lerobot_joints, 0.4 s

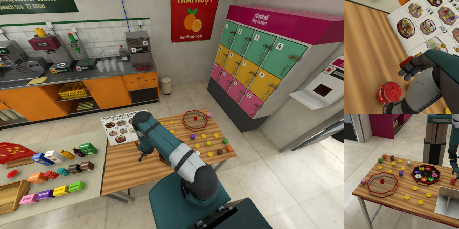R joints -21 76 103 -36 0, 517 193 83, 0 0 -100, 93 36 0, 62, tips 15 8 125, 21 85 125, 4 85 125. Torso joints 935. Base. Head -25 48. Camera 12 140 1066, 61 -28 -74, -42 -91 0
{"j1.pos": -21.1, "j2.pos": 75.9, "j3.pos": 103.0, "j4.pos": -35.8, "j5.pos": 0.0, "grip.pos": 64, "thumb_x.pos": 15.2, "thumb_y.pos": 8.4, "thumb_z.pos": 124.6, "index_x.pos": 21.1, "index_y.pos": 85.2, "index_z.pos": 125.3, "middle_x.pos": 4.1, "middle_y.pos": 85.4, "middle_z.pos": 125.1, "t1.pos": 935.4, "forward.pos": 0.0, "left.pos": 0.0, "turn_left.pos": 0.0, "pan.pos": -24.8, "tilt.pos": 47.8}

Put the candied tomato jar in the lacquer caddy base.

{"j1.pos": -20.2, "j2.pos": 80.2, "j3.pos": 97.3, "j4.pos": -34.4, "j5.pos": 0.0, "grip.pos": 65, "thumb_x.pos": 15.4, "thumb_y.pos": 8.1, "thumb_z.pos": 124.5, "index_x.pos": 21.1, "index_y.pos": 84.8, "index_z.pos": 125.5, "middle_x.pos": 4.1, "middle_y.pos": 86.2, "middle_z.pos": 125.1, "t1.pos": 935.3, "forward.pos": 0.0, "left.pos": 0.0, "turn_left.pos": 0.0, "pan.pos": -24.8, "tilt.pos": 47.8}
